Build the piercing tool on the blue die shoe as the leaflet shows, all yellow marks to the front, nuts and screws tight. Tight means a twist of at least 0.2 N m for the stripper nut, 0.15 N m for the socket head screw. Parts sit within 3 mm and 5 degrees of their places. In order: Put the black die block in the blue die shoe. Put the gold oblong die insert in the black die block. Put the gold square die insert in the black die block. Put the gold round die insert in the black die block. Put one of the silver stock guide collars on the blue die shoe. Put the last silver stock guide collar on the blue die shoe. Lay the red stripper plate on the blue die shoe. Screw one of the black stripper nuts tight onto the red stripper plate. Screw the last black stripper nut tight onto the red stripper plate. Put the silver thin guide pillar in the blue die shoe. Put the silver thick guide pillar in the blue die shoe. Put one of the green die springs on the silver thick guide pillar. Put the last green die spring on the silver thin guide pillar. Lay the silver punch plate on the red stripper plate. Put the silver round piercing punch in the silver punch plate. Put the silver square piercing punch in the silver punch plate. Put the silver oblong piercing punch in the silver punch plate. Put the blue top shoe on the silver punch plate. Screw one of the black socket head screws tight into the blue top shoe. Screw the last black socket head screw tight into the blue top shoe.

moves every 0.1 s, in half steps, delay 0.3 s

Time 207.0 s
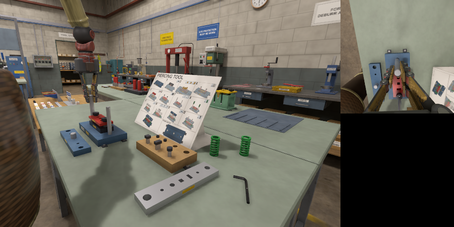C515 R406539449500600500576500565017e399384388

hold
hold
hold
R502496496504498500500
R502498496506498501500
R502500496
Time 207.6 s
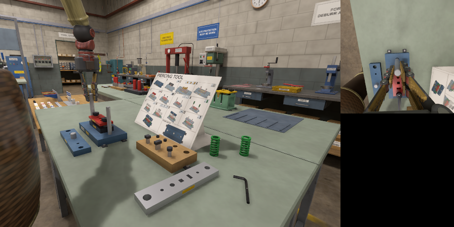C515 R406538450500600500576500565017e399383387

R502500496
R501500498
R499500497
R499500497
R500500496
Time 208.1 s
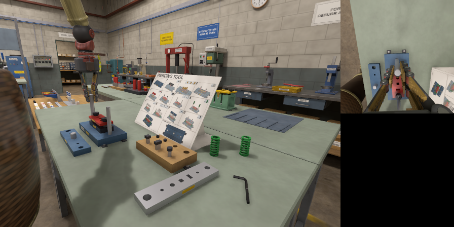C515 R407538449500600503575498566017e399383387

R502500496
R502502496
R502504496
R501506498
R501506498
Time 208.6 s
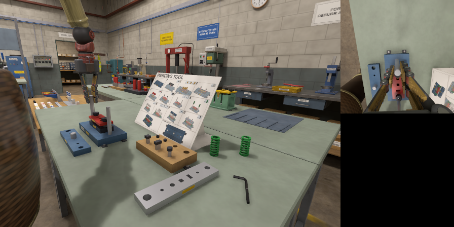C515 R406540449500600502575498566017e399384387

R500504496
R500504496
R502502496
R501500498
hold
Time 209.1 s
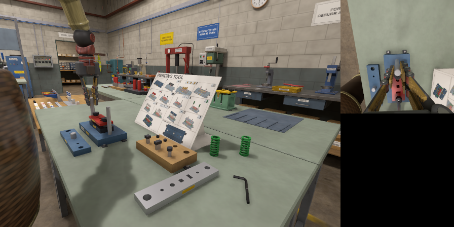C515 R406543449500600502575499566017e399385389

hold
hold
R502496496502500501511
hold
R501494498500500500500
hold
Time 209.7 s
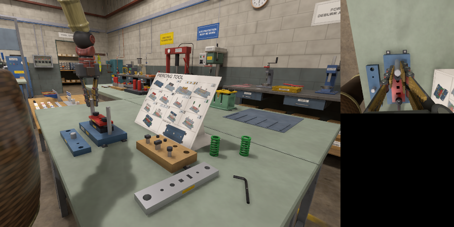C515 R406544449500600502575499566017e399386390

hold
hold
hold
hold
R500496496
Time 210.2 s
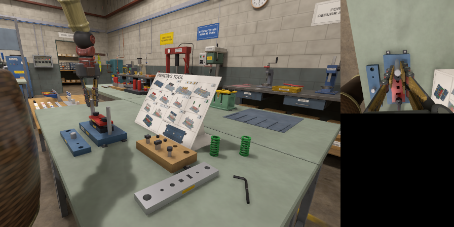C515 R406544450500600502575499566017e399386390

hold
hold
hold
hold
R502486496
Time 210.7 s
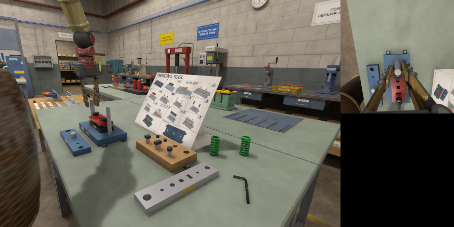C515 R406544449500600503575499566028e399386389

R502474496
R501456498
R504444491500498500519
R523440473500488500500
R546446450500476500500
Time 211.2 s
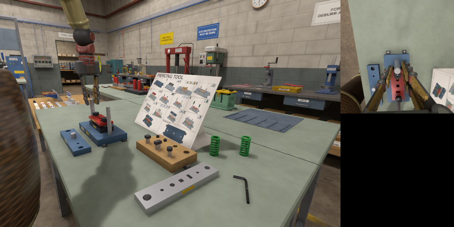C515 R407540450500600503575498566028e399385388

R568460433498464499500
R581476424499456497500
R589490421499448497500
R593496420497444497500
R596498424497440497500
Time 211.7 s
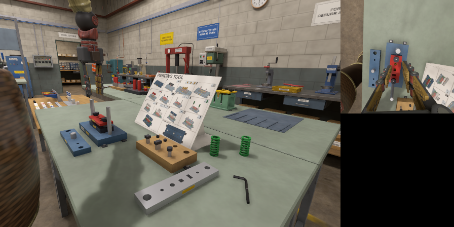C515 R418528439499600503559498580037e403374376

R599500427499438497500
R601502428497436497500
R604502430497434497500
R606502435497432497500
R609504440497430497500
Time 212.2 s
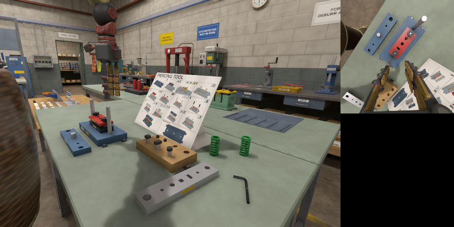C515 R443527419499600503509497600047e415371365

R612504446498430495500
R614504449497430497500
R616502454499432497500
R617502457499432497500
R617502461497434497500
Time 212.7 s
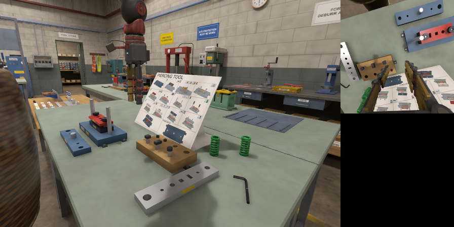C515 R472528403499600502447498585047e429373358

R617502466498436495500
R619504471500438496500
R618510474499440497500
R617518481497444497500
R614528484497448497500
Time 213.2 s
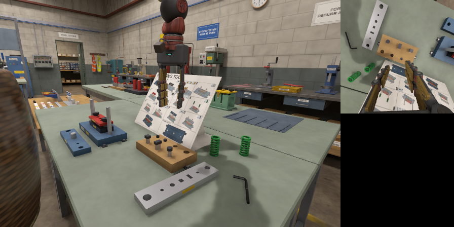C515 R504530393499600501407498537047e446379354

R601542489499456497500
R584554493499466497500
R554558495500478496500
R529554499502488496500
R510540502
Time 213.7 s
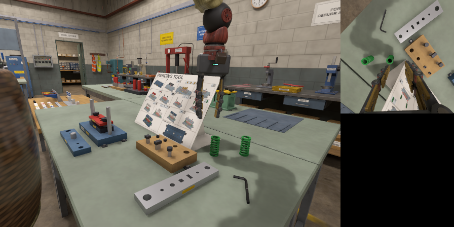C515 R534538388498600500400498491047e465394354

R502524501
R497510501
R498502499
R498498499
hold
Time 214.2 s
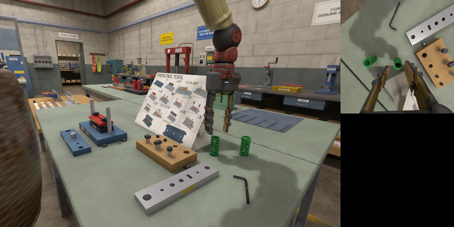C515 R540550388499600500402499483047e473405355

hold
hold
R496496500
R493496501
R493496501
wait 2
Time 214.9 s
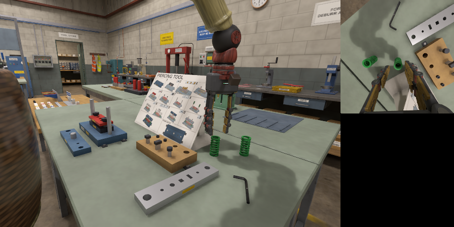C515 R540550388499600500401499483047e473406355

R496512498
R494526498
R494532498
R498526499
R496524498
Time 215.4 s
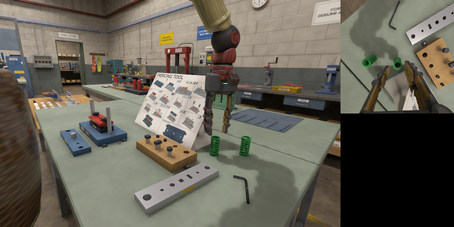C515 R540550389500600500401500483047e473406355

R496520498
R496508498
R496500498
hold
R496496498501498498473
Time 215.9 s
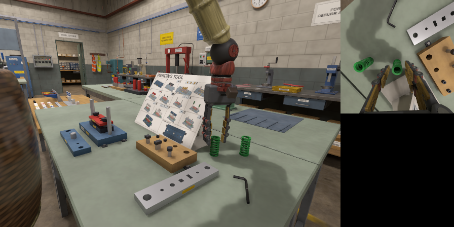C515 R540559388499600500401499483047e475412356

hold
R498496499500500500500
hold
hold
hold
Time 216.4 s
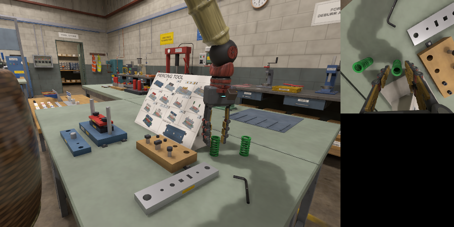C515 R539560388500600500402500482047e475412356

hold
hold
hold
hold
hold
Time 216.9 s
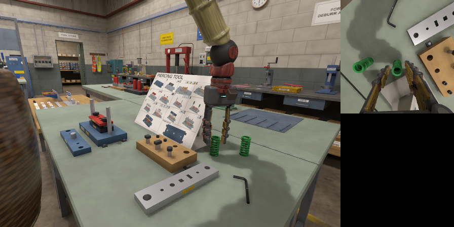C515 R540560388500600500402500482045e475412356

hold
hold
hold
hold
hold
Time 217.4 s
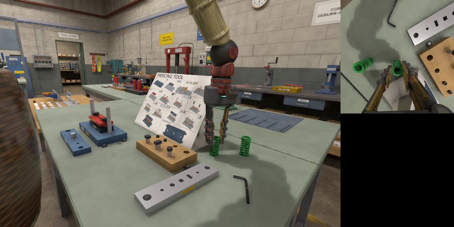C515 R540560388500600500402500482030e475412356

R496486500
R496472500
R496450500
R492430499
R481410498
R470396500500498500500
R448392504499496502500
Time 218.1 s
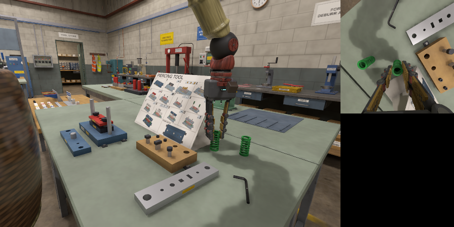C515 R539553388500600500402500482030e474408356

R428396506499494502500
R408412511497492501500
R394428513499490502500
R383450519499488502500
R379464522499488502500
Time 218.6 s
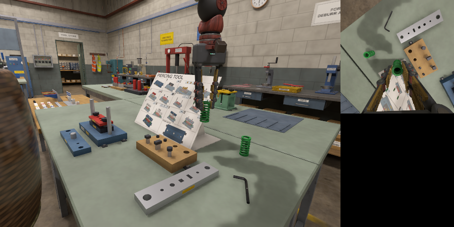C515 R527527389501600500402501479030e460387352

R375480527499486502500
R377486532501486503500
R376492536500486504500
R378492541501484503500
R378492546499484502500
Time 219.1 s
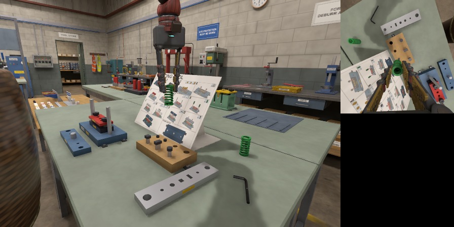C515 R495517395501600500405501468030e438371351

R378492550499484502500
R382492556501484503500
R385492559501486503500
R390492564501486503500
R392492564501484503500
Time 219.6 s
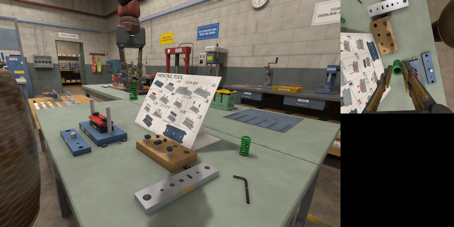C515 R463515407501600499411500455030e421366353

R394492570503486503500
R397494573503486503500
R400496577501486503500
R402500580501488503500
R411508579501488503500
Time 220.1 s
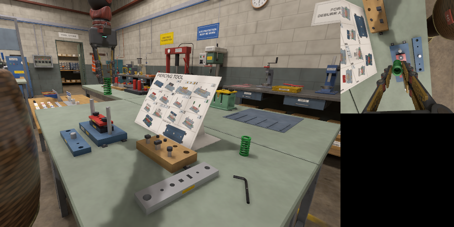C515 R434514425501600499417500444030e408365360

R423514573501490503500
R441524555504494502500
R460532537504496502500
R479530517
R493520506502498501500
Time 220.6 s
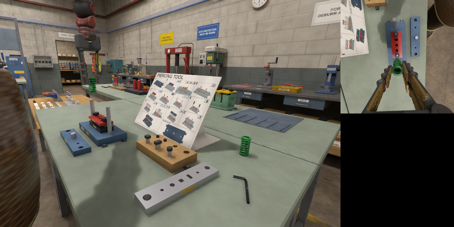C515 R410516446501600498424499435030e399370373

R501510498
hold
hold
hold
hold
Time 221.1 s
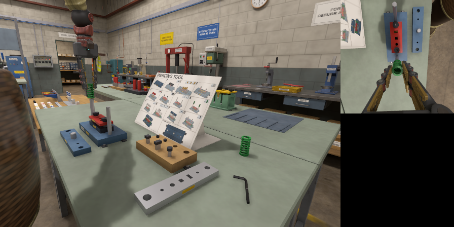C515 R406523450500600500425500434030e397375379

hold
R502496496
R504496495
hold
hold
hold
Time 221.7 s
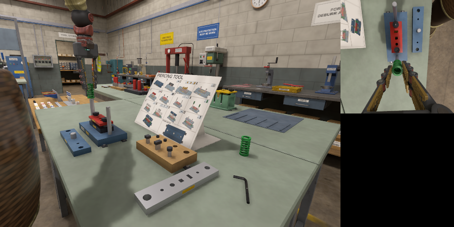C515 R406523450500600500425500434030e397375379

hold
R502500496
R502502496
R502502496
R501500498
R500502496
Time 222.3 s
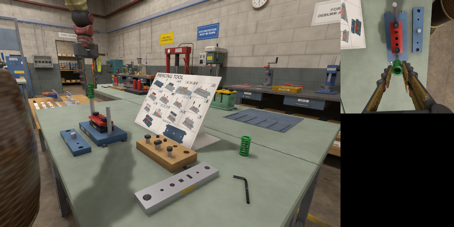C515 R407523450500600500425500434030e398375380

R500502496
hold
R501500498
R501502498
R502504496
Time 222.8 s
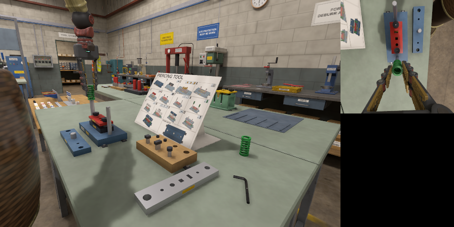C515 R407525450500600500425500434030e398376380

R502504496
R500502496
R499500497
hold
R502496496
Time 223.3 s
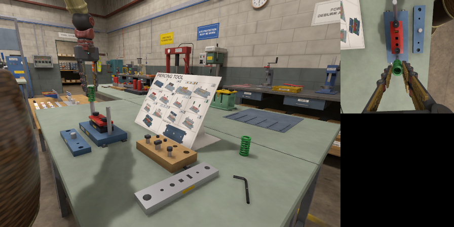C515 R407527450500600500425500434030e398377381

hold
hold
R499516497
R499536497
R502550496
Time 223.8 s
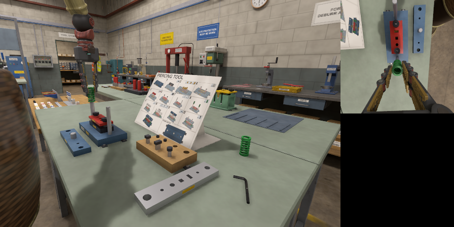C515 R407527450500600500425500434030e398377382

R501552498
R501552498
R500552496
R501552494
R502548496
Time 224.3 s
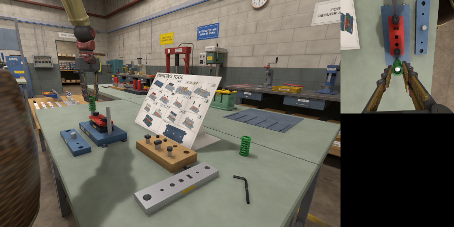C515 R407539450500600499425500434030e399383387

R501534498
R499520497
R499506497
hold
hold
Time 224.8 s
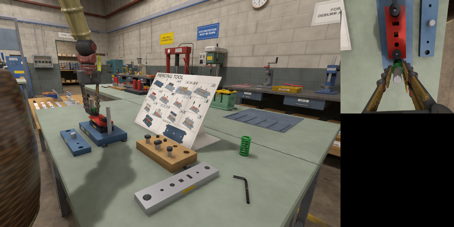C515 R407552450500600499425500434030e400392394

R502498496500500500511
hold
hold
hold
hold
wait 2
